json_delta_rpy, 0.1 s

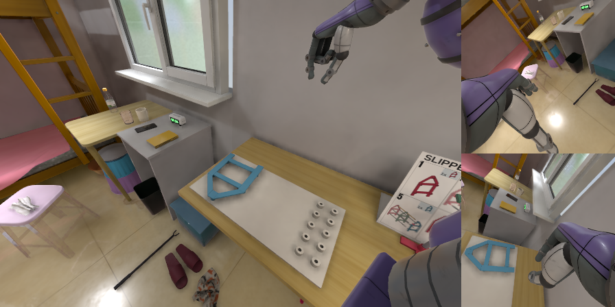R 368 -450 500, 5 -1 -100, 100 -8 5, 11, tips 15 29 124, 15 65 125, 6 44 74, -10 40 66. L 295 456 366, 0 0 -100, -100 0 0, 96, tips 15 12 123, 21 -106 124, 4 -106 125, -13 -107 122. Base. Head -34 38. Camera 138 -48 592, 65 -44 -61, -56 -83 0

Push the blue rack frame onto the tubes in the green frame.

{"base": {"forward": 2.5, "left": -12.9, "turn_left": 0.0}}
